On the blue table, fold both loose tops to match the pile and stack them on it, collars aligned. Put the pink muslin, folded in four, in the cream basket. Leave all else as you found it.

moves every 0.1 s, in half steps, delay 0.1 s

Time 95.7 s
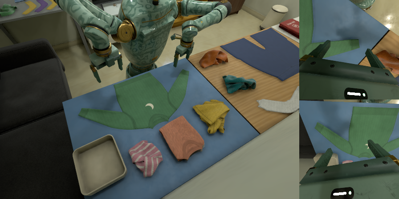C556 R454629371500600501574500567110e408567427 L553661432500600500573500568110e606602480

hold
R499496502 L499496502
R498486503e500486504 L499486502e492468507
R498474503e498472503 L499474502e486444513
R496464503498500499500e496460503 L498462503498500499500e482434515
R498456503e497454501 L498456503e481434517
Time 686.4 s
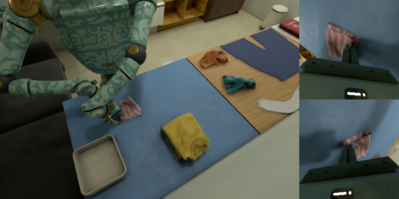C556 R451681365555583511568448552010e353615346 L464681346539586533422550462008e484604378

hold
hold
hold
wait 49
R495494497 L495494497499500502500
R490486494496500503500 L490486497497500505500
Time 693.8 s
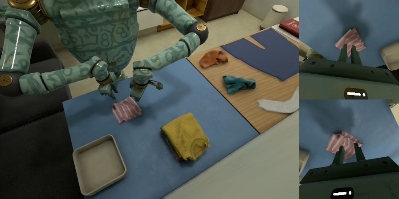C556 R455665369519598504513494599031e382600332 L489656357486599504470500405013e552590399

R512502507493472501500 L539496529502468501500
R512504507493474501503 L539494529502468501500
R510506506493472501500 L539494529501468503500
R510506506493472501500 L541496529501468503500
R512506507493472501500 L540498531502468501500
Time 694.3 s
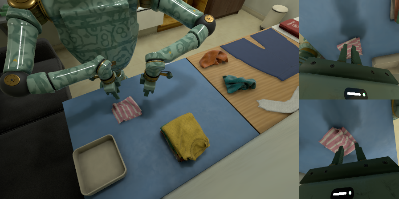C556 R458667370517599502487500599034e387600332 L500655365484599500500500400013e562588412

R512506507493474501503 L540496531500468500500
R510508506493474501500 L542496532500468500500
R510510508493472501500 L541498534502468501500
R508510507493474501500 L538498530501472503500
R507508504493480501500 L532498525501476503500
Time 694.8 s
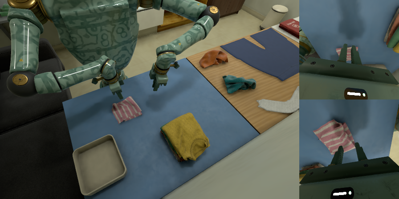C556 R461669372516599500463506593037e392601333 L511654373483598495528500404013e569586426

R505506503496486500500 L523500520500482500500
R503504502498492499500 L514500512500490500500
R502502501500496500500 L506500506500496500500
hold
hold
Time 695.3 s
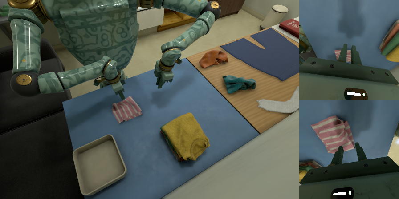C556 R462670372516599499456508589037e393601333 L514654376484598493537500407013e570585432

hold
R499502502498500499500
R502506501496500500500
R503514502492502498500
R505520503489502499503
R506524501488502498500
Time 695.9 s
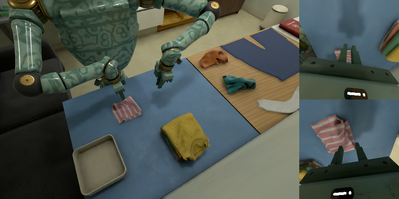C556 R463673372517598494457513589040e395603334 L514654376484598493537500407013e570585432

R504528500486502497500
R503530499489502499500
R503530499494502499500
R503528499
R501522498498500499500
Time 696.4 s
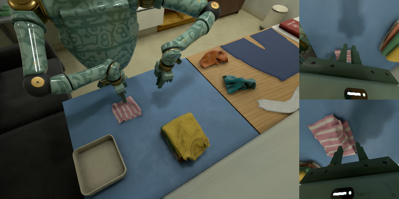C556 R464681372518597486458521589040e397608338 L514654376484598493537500407013e570585432

R501516498
R501510498
hold
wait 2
R500500500
R500502500
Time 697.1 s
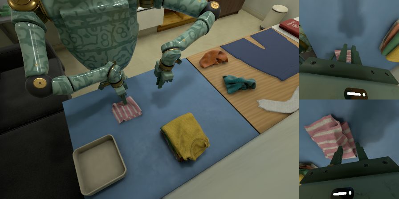C556 R464683372519597486458521588040e397610338 L514654376484598493537500407013e570585432

hold
R500502500
R500504500
hold
R500502500500500500495
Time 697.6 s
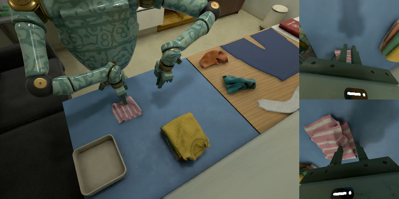C556 R464684372519597486458521588040e397610339 L514654376484598493537500407013e570585432

R499504502
R499504502500500500493
R499502502
R499500502500500500495
R498502503
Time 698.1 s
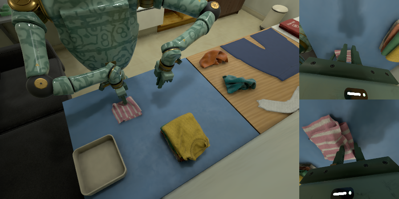C556 R464685372519597486458521588024e397611339 L514654376484598493537500407013e570585432

R498502503500500500493
R499502502
R499502502500500500496
hold
R499502502500500500495
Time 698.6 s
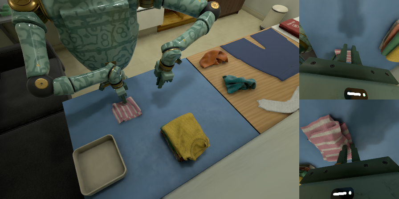C556 R464686372519597486458521588013e397611339 L514654376484598493537500407013e570585432

R499502502
R498502503500500500495
R500504504
hold
hold
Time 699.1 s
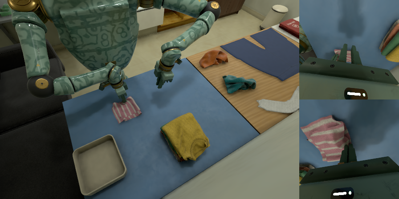C556 R464686373519597485458521588002e397611339 L514654376484598493537500407013e570585432

R499504502
hold
hold
R499498502500500500511
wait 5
R499498502 L497500501500502500500
R499496502 L493500501498506499500
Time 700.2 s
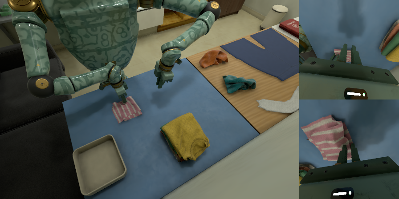C556 R464686373519597486458521588013e398611339 L514654376484598493537500407013e570585432

R499494502501500498500 L486504501498514499500
R499490502502500497503 L481506501497522498500
R497488501 L477508501494526499500
R497488501502500497500 L472510501494530499503
R499488502 L472512501494530499500
